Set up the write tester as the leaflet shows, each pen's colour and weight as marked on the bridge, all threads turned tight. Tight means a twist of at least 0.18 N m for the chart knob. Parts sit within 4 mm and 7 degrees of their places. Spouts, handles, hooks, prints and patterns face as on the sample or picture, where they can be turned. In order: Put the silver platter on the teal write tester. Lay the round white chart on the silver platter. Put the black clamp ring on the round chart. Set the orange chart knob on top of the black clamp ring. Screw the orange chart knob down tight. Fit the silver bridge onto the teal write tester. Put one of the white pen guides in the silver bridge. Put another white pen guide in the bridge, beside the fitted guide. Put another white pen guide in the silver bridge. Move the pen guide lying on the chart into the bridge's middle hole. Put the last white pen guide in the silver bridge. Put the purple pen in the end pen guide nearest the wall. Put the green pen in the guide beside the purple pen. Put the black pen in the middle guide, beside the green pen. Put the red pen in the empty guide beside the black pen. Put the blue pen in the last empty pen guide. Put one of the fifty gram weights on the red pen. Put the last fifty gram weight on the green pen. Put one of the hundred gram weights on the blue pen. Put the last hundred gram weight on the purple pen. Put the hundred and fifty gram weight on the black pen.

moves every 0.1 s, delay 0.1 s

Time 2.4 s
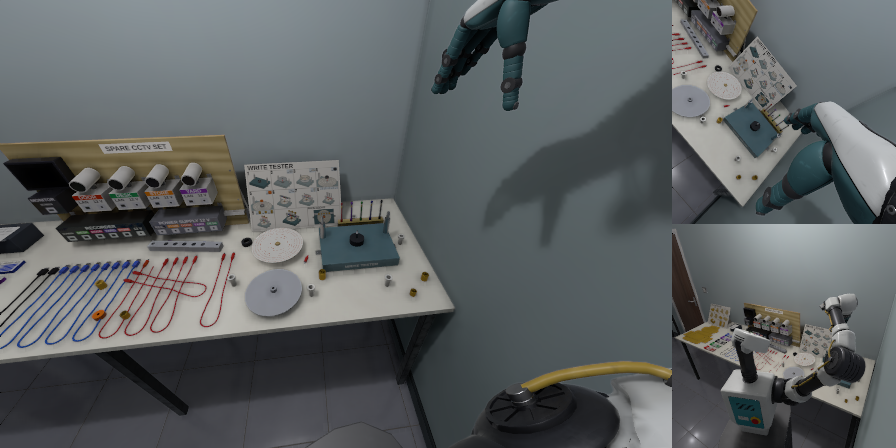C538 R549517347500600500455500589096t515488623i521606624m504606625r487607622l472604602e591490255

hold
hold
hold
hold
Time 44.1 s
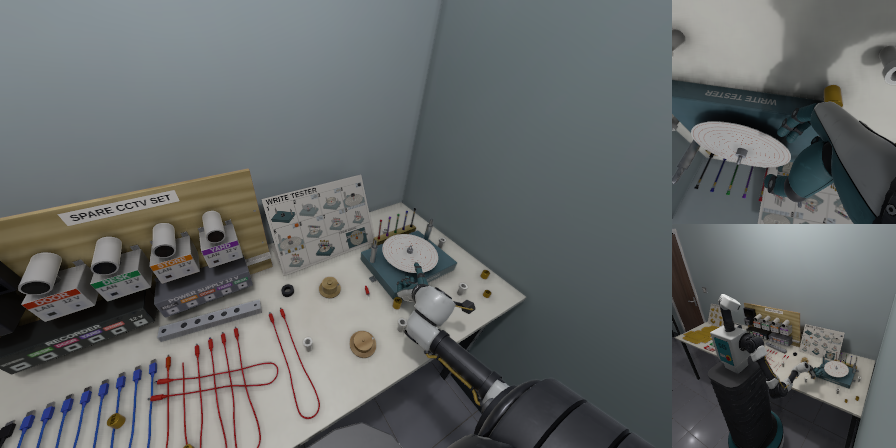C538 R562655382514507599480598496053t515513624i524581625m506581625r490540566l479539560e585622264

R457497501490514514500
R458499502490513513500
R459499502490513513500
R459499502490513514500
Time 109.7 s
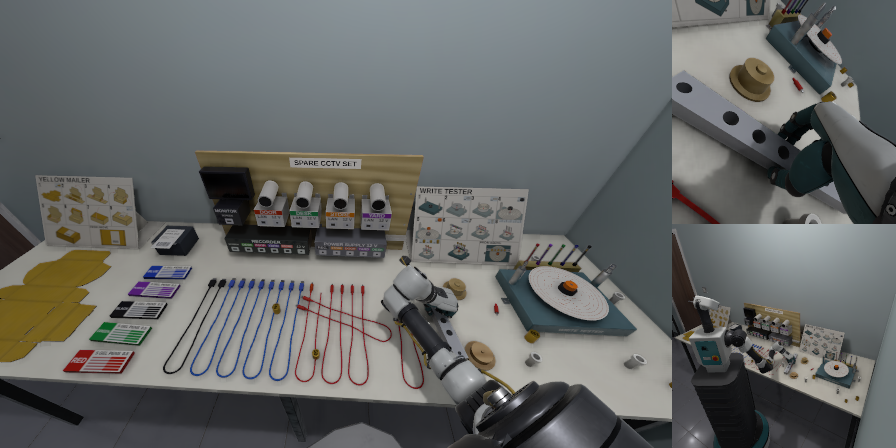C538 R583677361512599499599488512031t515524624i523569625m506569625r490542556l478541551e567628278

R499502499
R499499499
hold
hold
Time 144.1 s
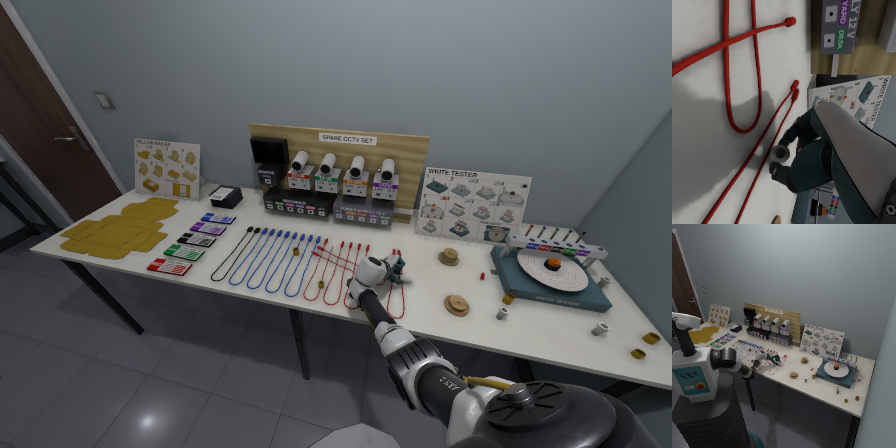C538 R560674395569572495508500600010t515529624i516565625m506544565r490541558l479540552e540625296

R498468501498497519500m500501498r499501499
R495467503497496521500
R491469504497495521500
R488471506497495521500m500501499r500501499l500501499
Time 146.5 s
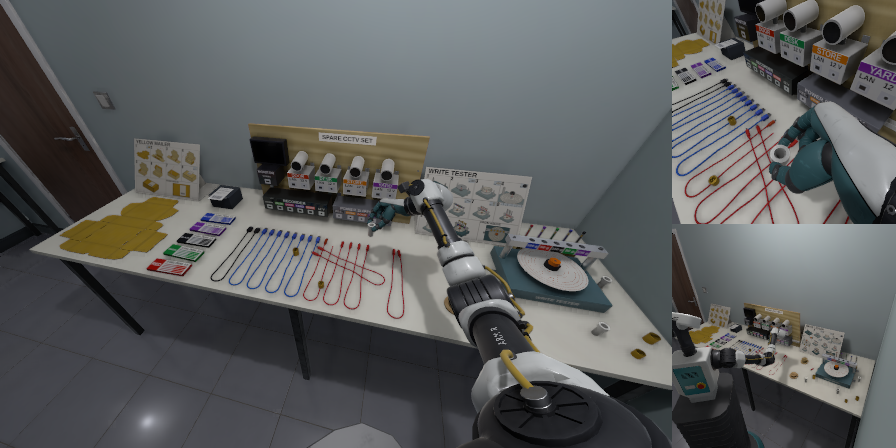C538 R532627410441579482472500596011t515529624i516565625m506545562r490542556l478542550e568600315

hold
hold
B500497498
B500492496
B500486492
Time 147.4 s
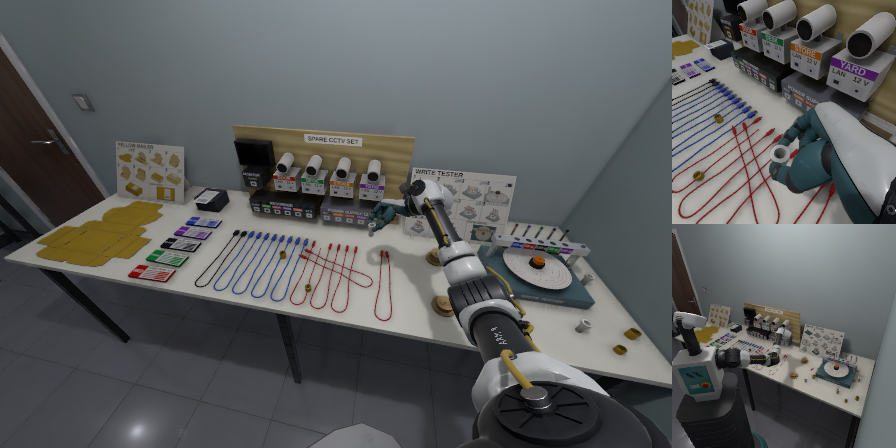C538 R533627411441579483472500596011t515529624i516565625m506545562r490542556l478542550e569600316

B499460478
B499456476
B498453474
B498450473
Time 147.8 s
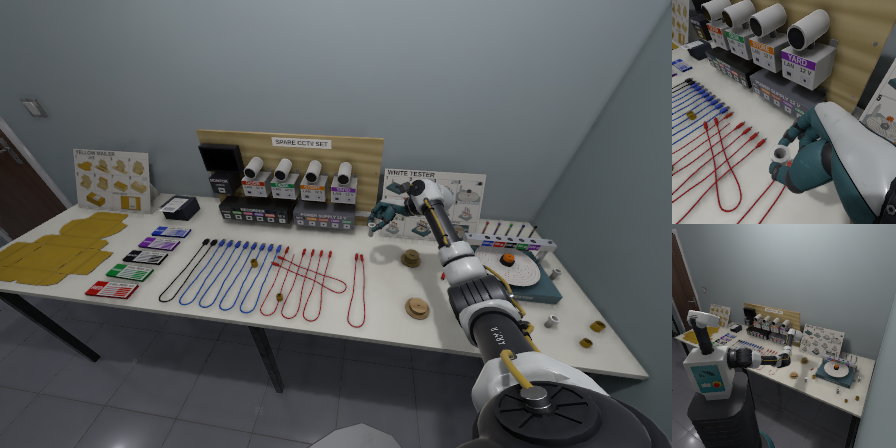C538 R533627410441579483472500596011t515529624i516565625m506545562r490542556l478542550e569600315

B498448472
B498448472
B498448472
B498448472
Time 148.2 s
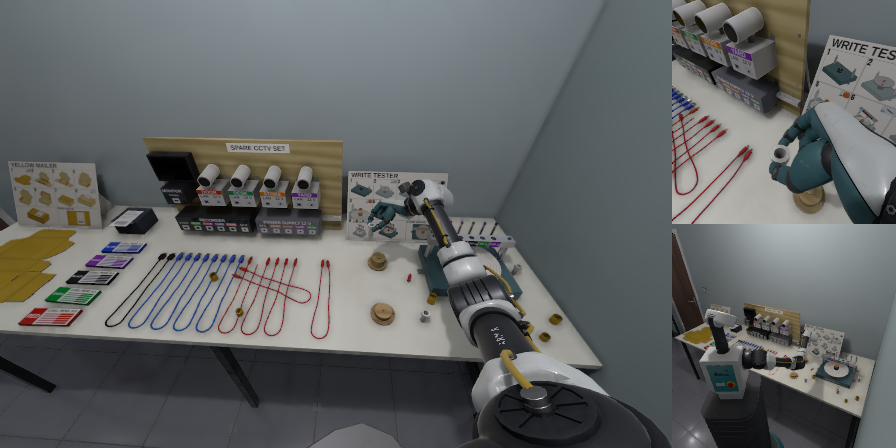C538 R532627410441579483472500596011t515529624i516565625m506545562r490542556l478542550e568600315

B498448472
B498450473
B498453474
B498457476
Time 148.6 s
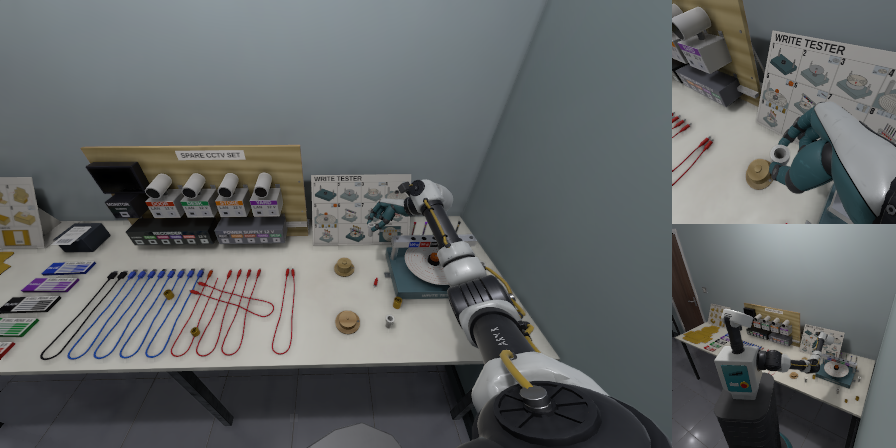C538 R532627410441579482472500596011t515529624i516565625m506545562r490542556l478542550e568600315

Rt502511497r500501500 B498461479
B499464481
B499469484
B499475487
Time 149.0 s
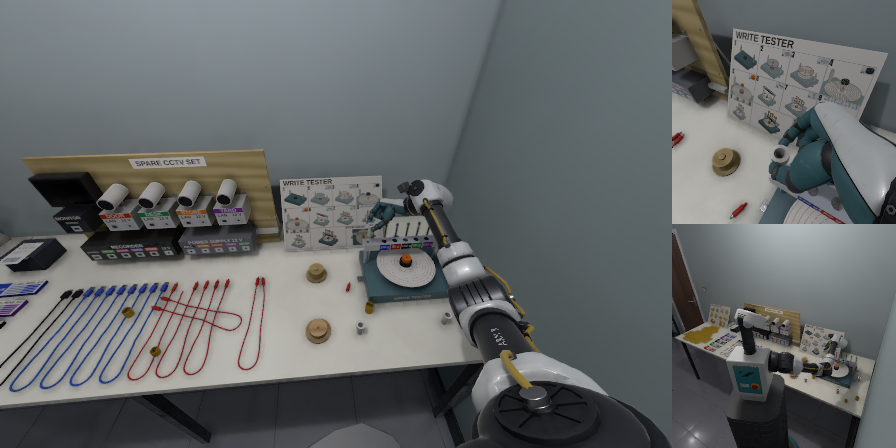C538 R532627410441579483472500596011t516529624i516565625m506545562r490543556l478542550e568600315

B500481489
B500487492
B500493496
hold
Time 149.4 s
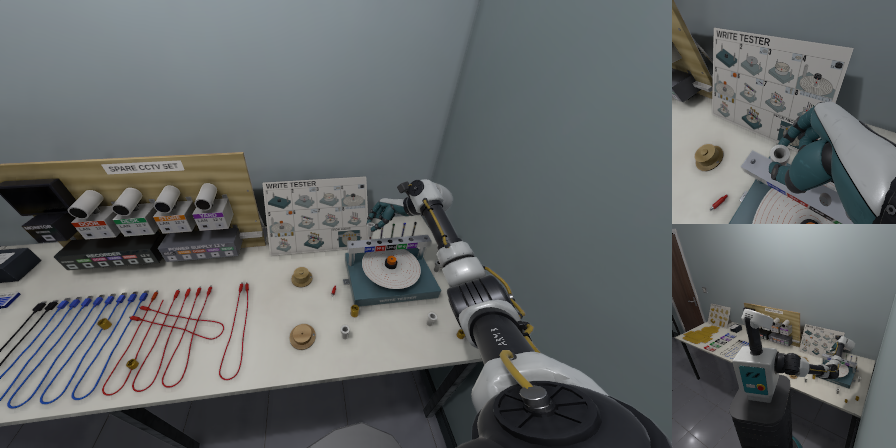C538 R532627410441579483472500596011t516529624i516565625m506545562r490543556l478542550e568600315

hold
hold
hold
hold
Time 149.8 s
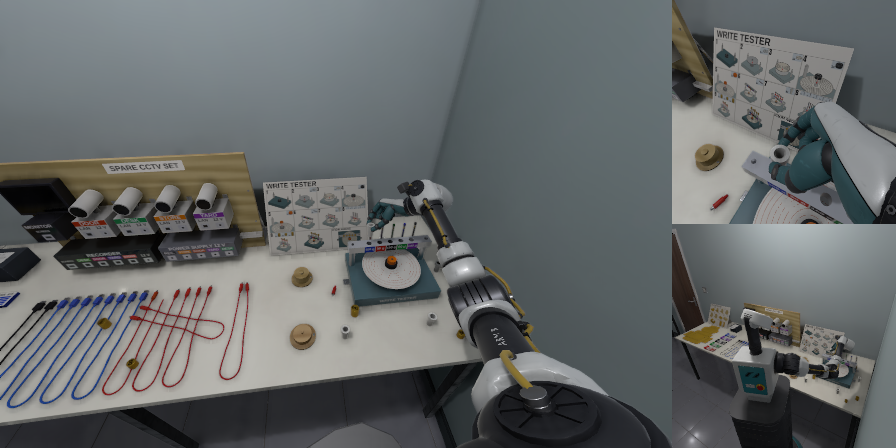C538 R532627410441579483472500596011t516529624i516565625m506545562r490543556l478542550e569600316

hold
hold
hold
R500502498
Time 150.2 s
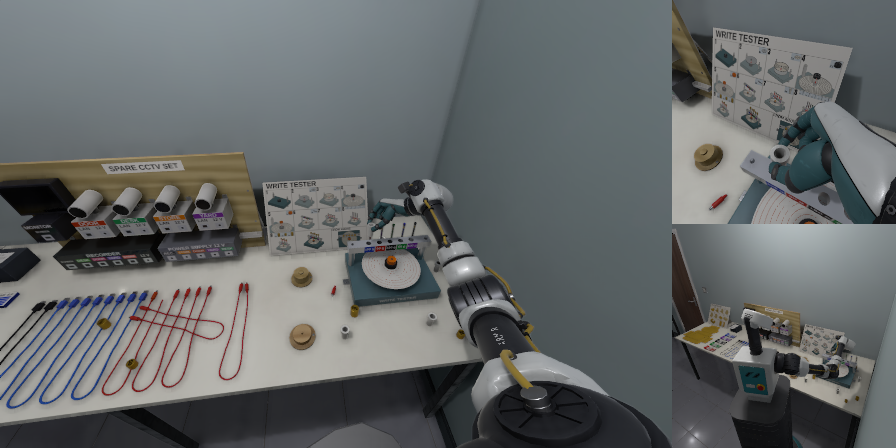C538 R532627410441579483472500596011t516529624i516565625m506545562r490543556l478542550e568600315

R501507497
R502510497
R501508498
hold
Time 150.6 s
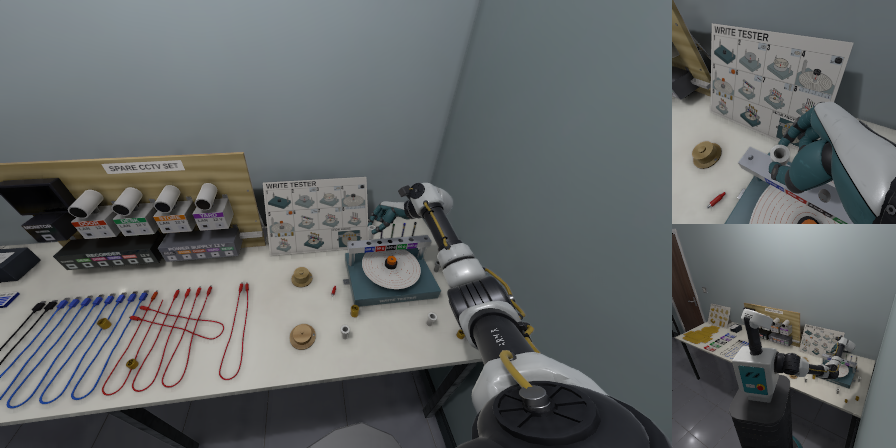C538 R533630410441579483472500596011t516529624i516565625m506545562r490543556l478542550e569600315

R499500498
hold
hold
hold
hold
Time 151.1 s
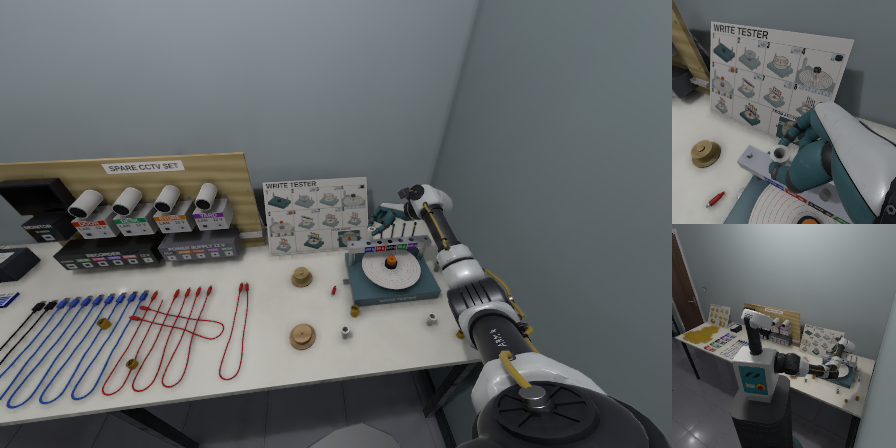C538 R533631410441579483472500596011t516529624i516565625m506545562r490543556l478542550e568601315

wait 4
R499498498
hold
hold
R496503496502500498500
R494508495504500497500
R494511495504500497500
R497509497
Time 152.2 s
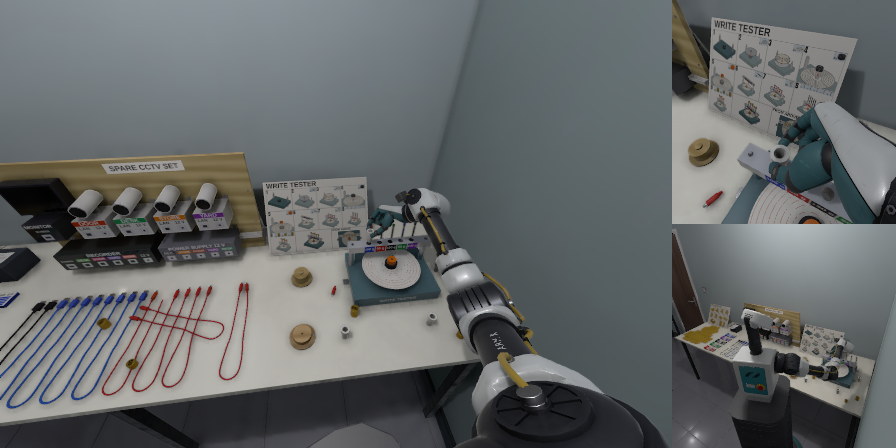C538 R532634409443581485472497596011t516529624i516565625m506545562r490543556l478542550e569603313

R499506498
R499505498501500500500
R500503498
hold
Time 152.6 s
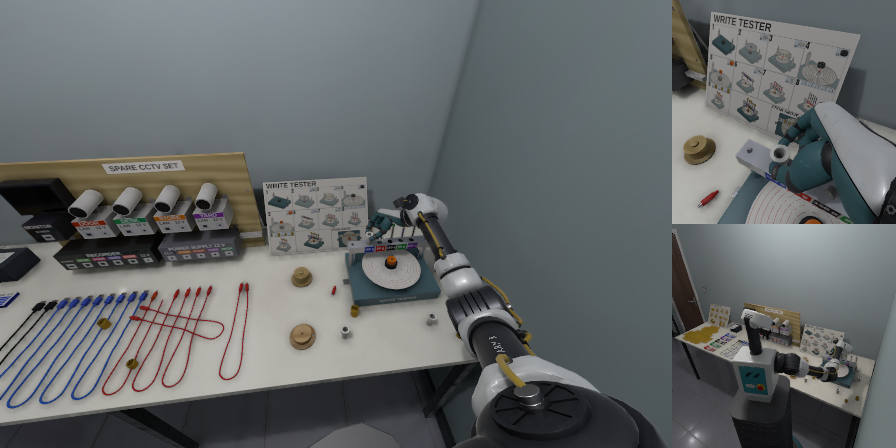C538 R531637409443581486472496596011t516530624i516565625m506545562r490543556l478542550e568604312

hold
Rt500511497
hold
R499499499
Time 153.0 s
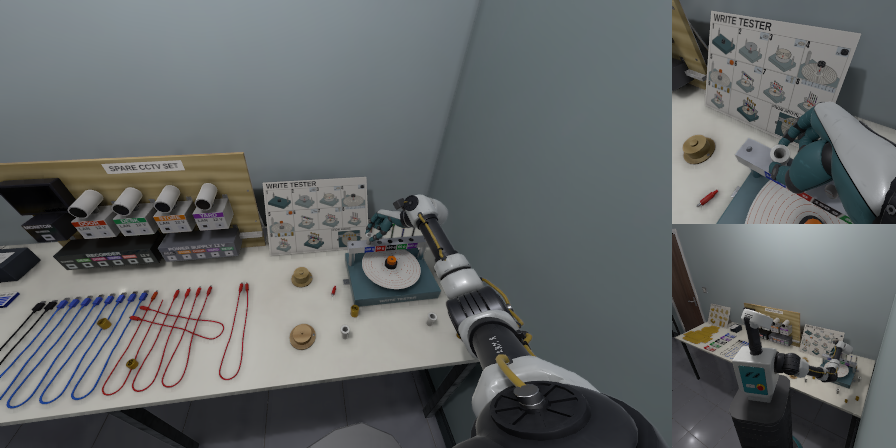C538 R532637409443581486472496596011t515530624i516565625m506545562r490543556l478542550e568604312

R499502499
R499507499
R500512499
R499512499
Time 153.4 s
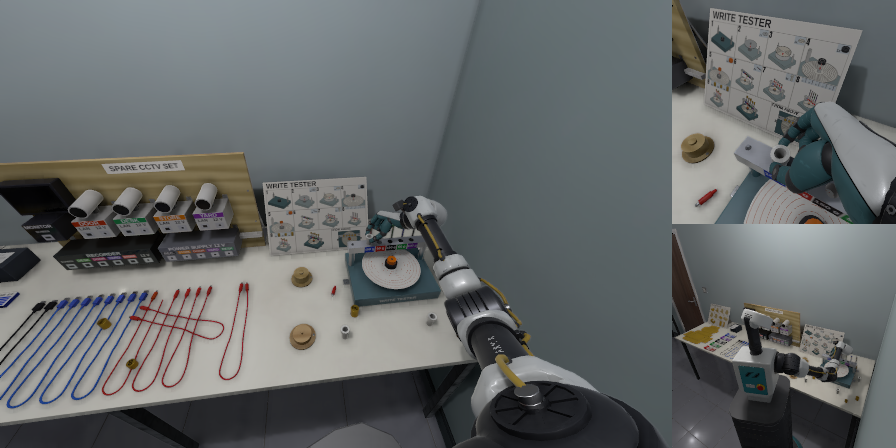C538 R532640409443581486472496596011t515530624i516565625m506545562r490543556l478542550e567605312

R499510498
R499505498
R500502498
hold
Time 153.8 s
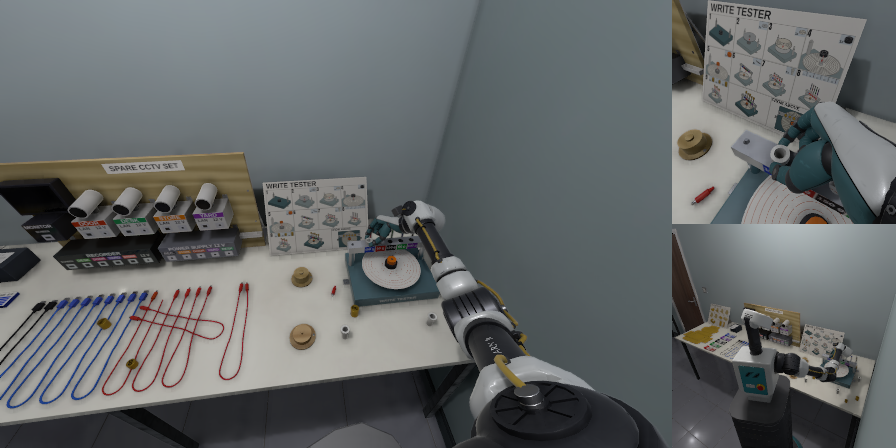C538 R531644409443581486472496596011t515530624i516565625m506545562r490543556l478542550e566605312

hold
Rt501508498i501492498
Rt500503499i500497499
Rt500499500i500501500
Rt500497500i500503500
Rt500496500i500504500
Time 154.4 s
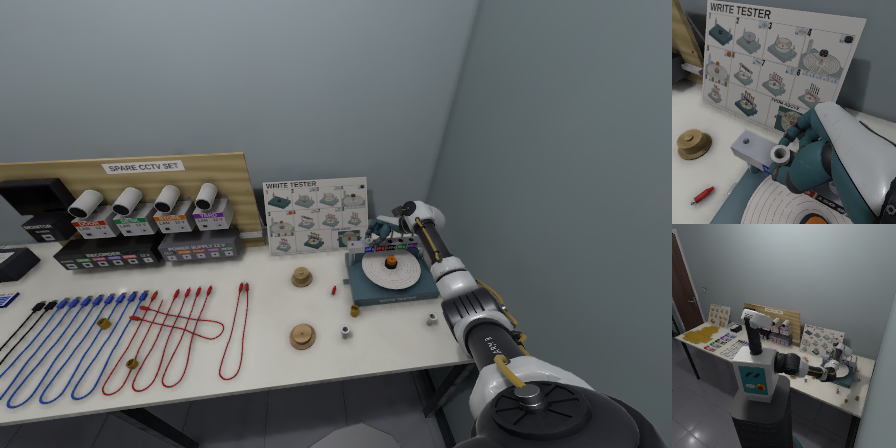C538 R531644409443581486472496596013t515528624i515566625m506545562r490543556l478542550e566605312

hold
Rt500497500m500499503r500499502l500499502
Ri500501500m500498507r500497504l500499503
Rt500498500m500498507r500498506l501498506
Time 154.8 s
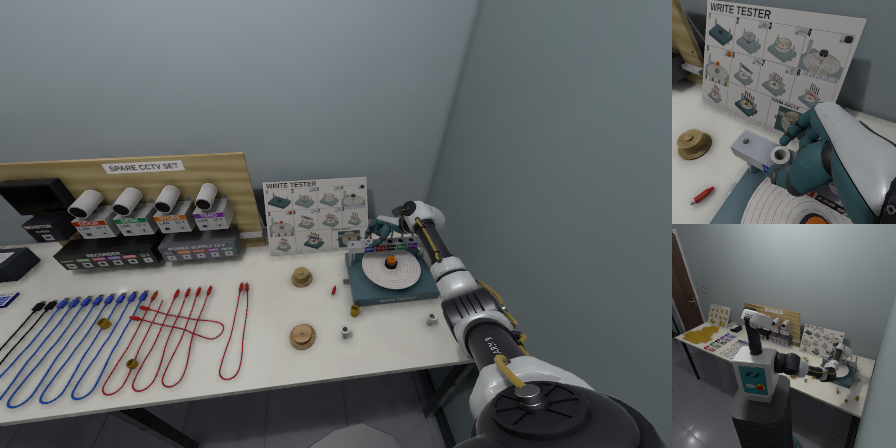C538 R531643409443581486472496596018t515524624i515570625m506545564r490542557l478541551e566605312

Ri500501500m500499507r500499503l500499504
R501496499t501498500i500502500m500500505r500500502
R506488499501499499500m500500502r500500502l500500502
R510480496502497498500m500500502
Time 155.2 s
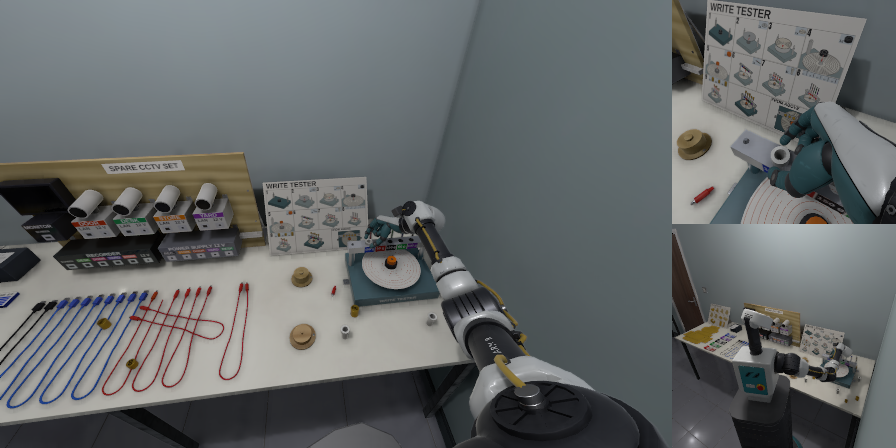C538 R532643410443581486472496596020t515523624i515571625m506543572r490540562l478540556e567605312

R505480480504493494500r500500502
R495488461505490492500r500500502l501500502
R484499447506487490500r500500502
R478506444507487490500r500500502
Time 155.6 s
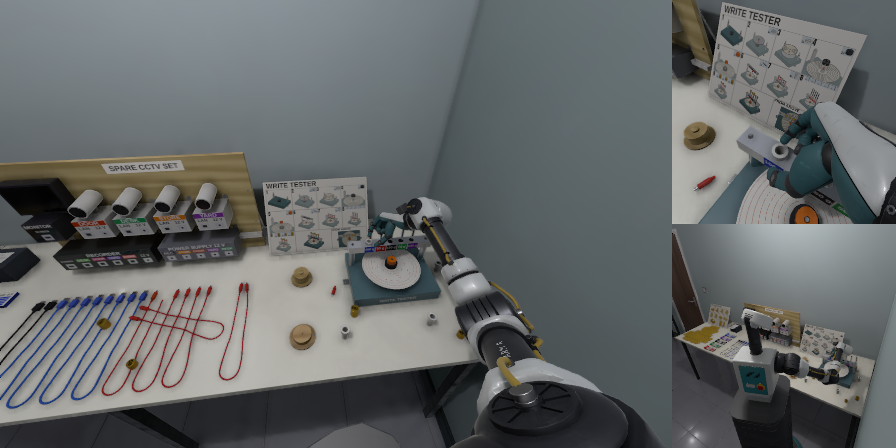C538 R533638401452586486462494592020t515522624i515572625m506543574r490540564l479540558e577607304

R474511443507486489500
R472512443507486489500
R473513444507486489500
R473513444507486490500
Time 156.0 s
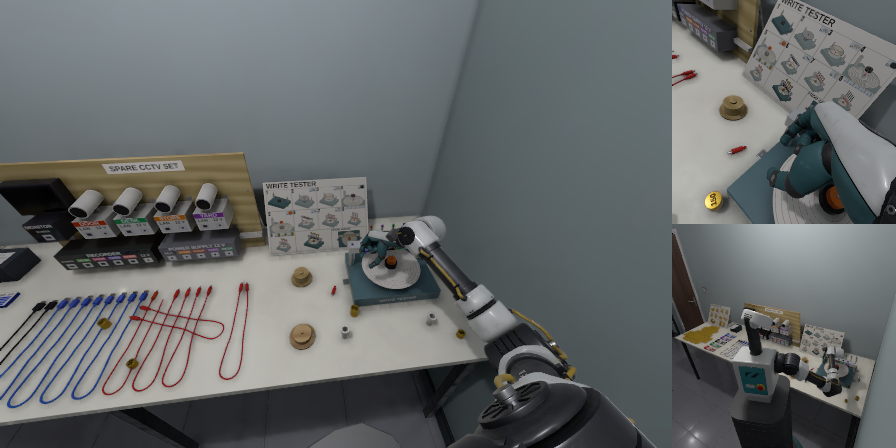C538 R524643380467594487445492583020t515522624i515572625m506543574r490540566l479540559e584613291

R473513443506486490500
R473513443506486489500
R474516444507486489500
R475520447507486489500
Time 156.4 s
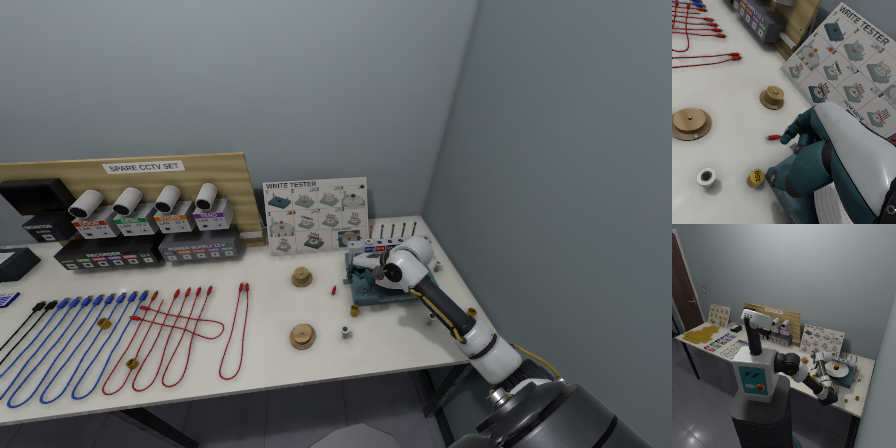C538 R515648359483598492430494572021t515522624i515572625m506543574r490540566l479540559e579623278

R479528457506487490500
R484534469505488490500
R491533483504491492500
R496526492503494495500
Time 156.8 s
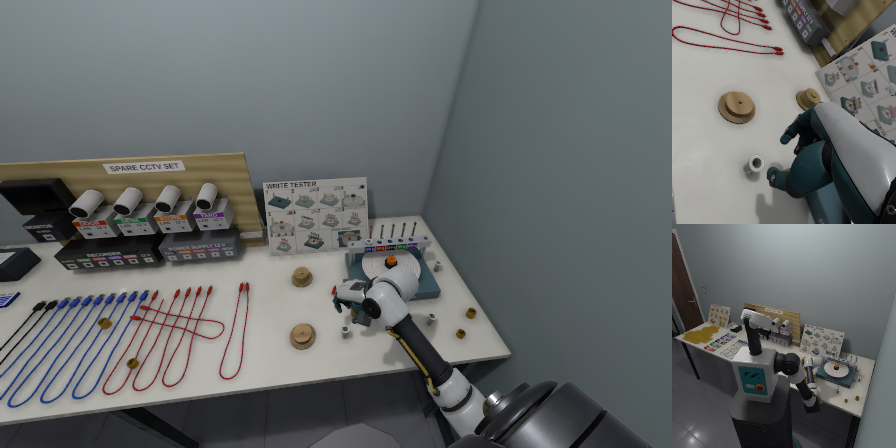C538 R509660344497600498419499559021t516522624i515572625m506543574r490540566l479540559e562634263

R499514498502497498500
hold
hold
hold
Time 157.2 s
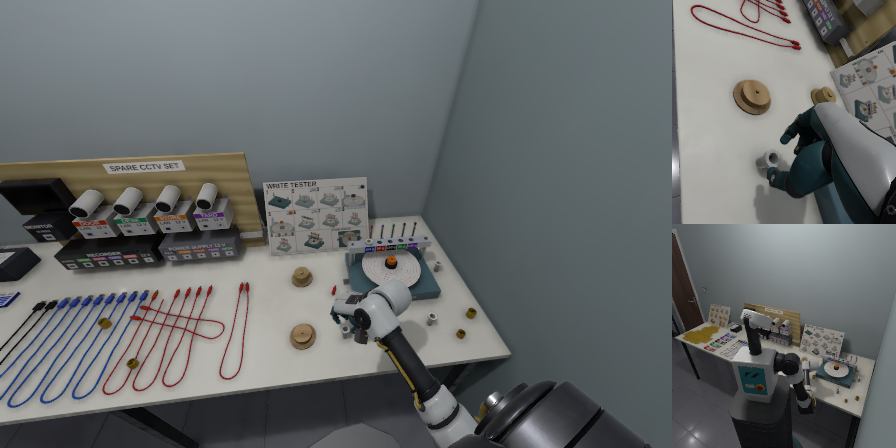C538 R508665343500600500417500556021t516522624i515572625m506543574r490540566l479540559e561634261

R498499500
hold
R499502500
R499508502
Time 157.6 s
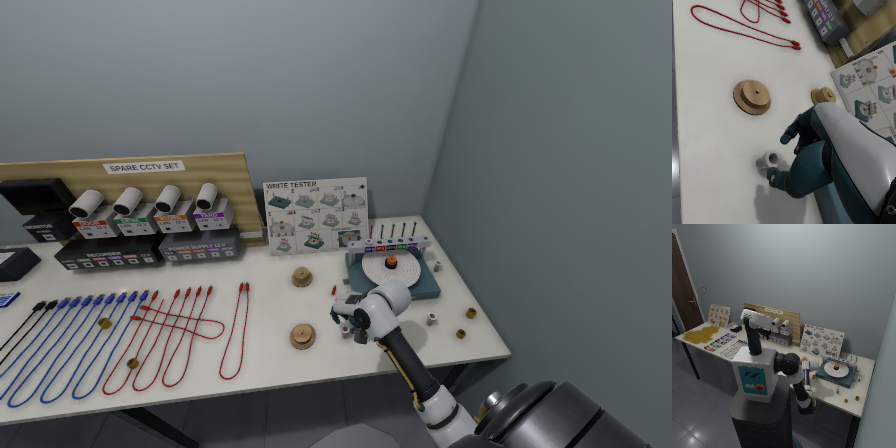C538 R508665343500600500417500556021t516522624i515572625m506543574r490540566l479540559e560634261

R499513502
R499514502
R499511501t500504500i500496500
R499507500
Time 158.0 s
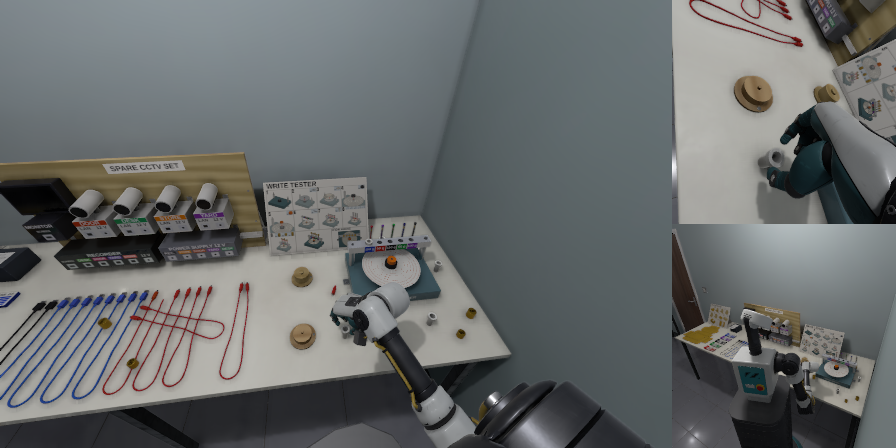C538 R508670344500600500417500556020t516522624i515572625m506543574r490540566l479540559e559635260

hold
Rt499503500i499496500
hold
Rt500502500i500496500
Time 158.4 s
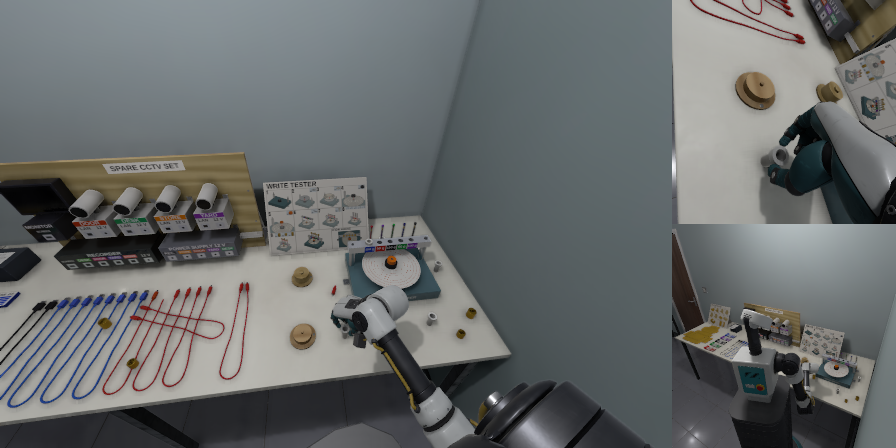C538 R508671344500600500417500556014t515527624i515567625m506543574r490540566l479540559e559635260

Rt500503500i500495500
hold
Ri500497499
Rt500507499i501493498m500501498r500500498l500500498
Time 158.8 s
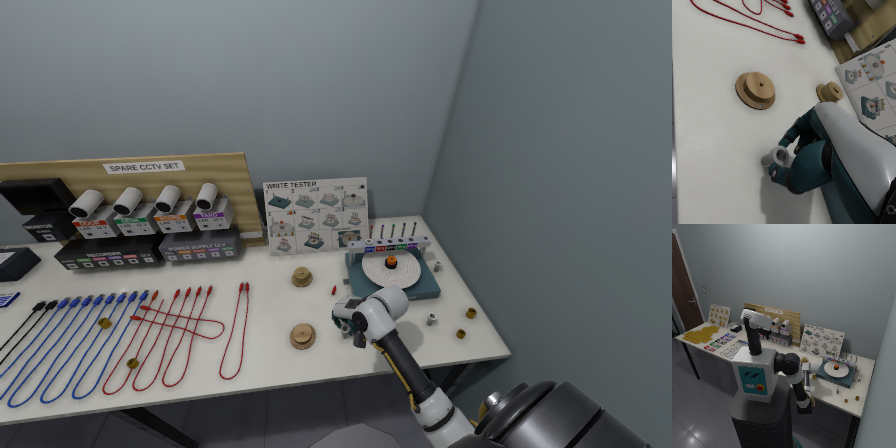C538 R508671344500600500417499556012t515527624i515565626m506543574r490540566l479540559e559635260

Rt501511497i502490497m500500497r500500497
Rm500500497l501500497
Rt501512497i502489497m500500497r500500497
R499499500m500500497r500500497l501501498
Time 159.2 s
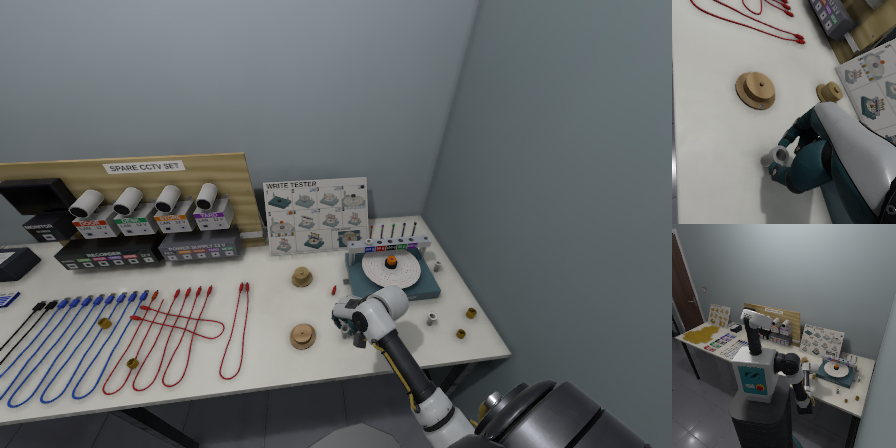C538 R508671344500600500417500556010t515529624i516564625m507543571r490540563l479540557e559635260

R499500501m500500497l500500498
Rm500500497r500500497l500500498
hold
Rm500500497r500501497l500500498
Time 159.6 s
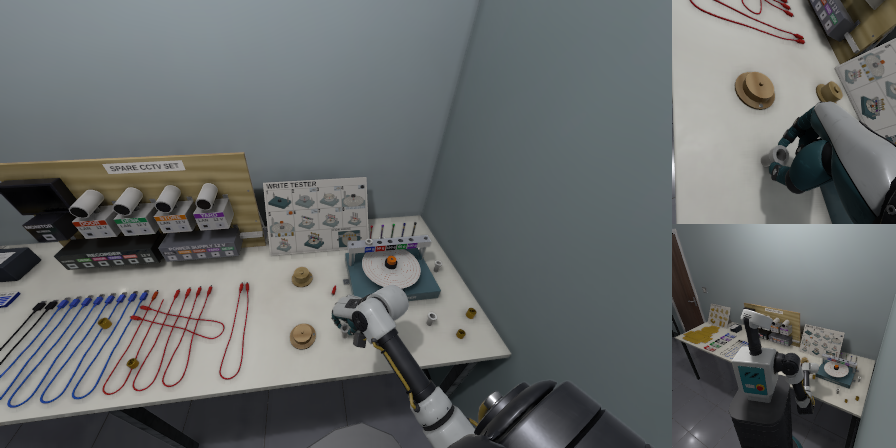C538 R508672345500600500417499556010t515529624i516564625m507544567r490540559l479540554e559635260

hold
R499498500
R500489501500502499500m500501498r499501498l500501499
R501476504500506499500
R507464516500512500500
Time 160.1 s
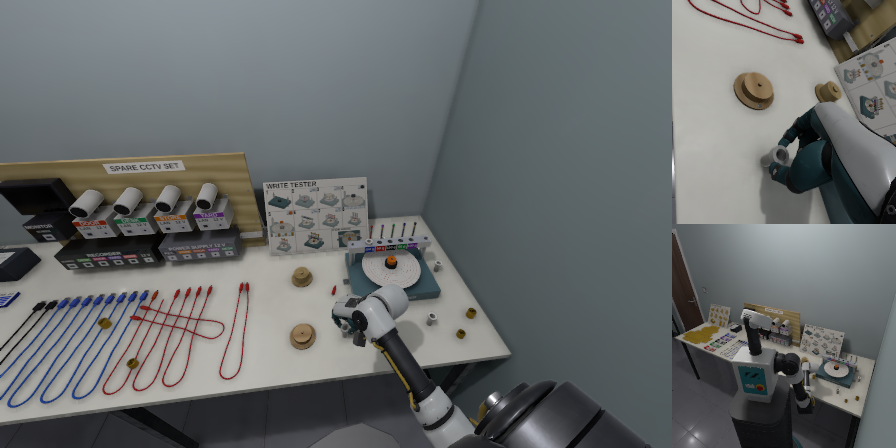C538 R509668345500600500419500558010t515529624i516564625m507544563r490542557l478541552e559635261

R514459530500517500500m500501499r500502499l500501499
R520461542500520500500
R523465547500520500500
R524469550500521500500
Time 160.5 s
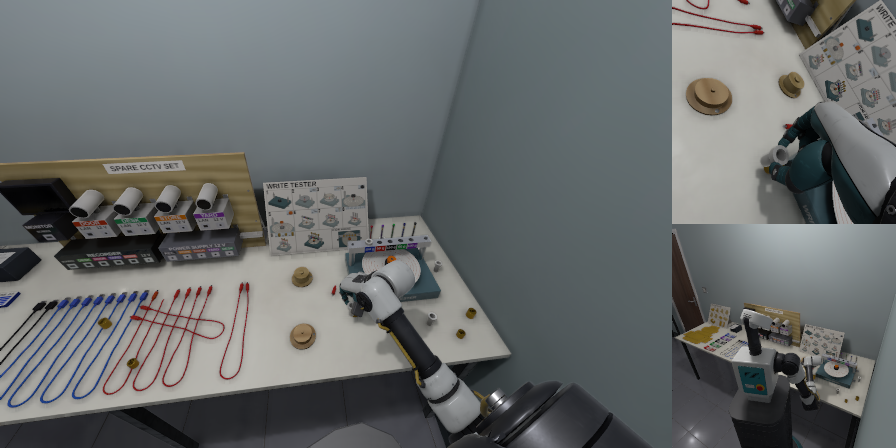C538 R516654359500600500435500576011t515529624i516564625m507545563r490543556l478542551e565631274

R524469550500521500500
R524469550500521500500
R524469549501521499500
R525469550501521499500
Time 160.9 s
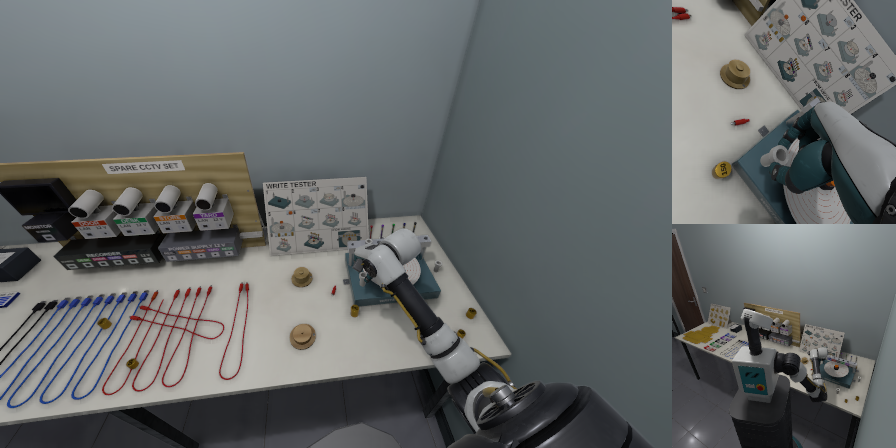C538 R525643378500600500458500591011t515529624i516564625m507545563r490543556l478542551e566624289

R524469549500521499500
R524469549500521500500
R524470549501521500500
R524475547501520499500
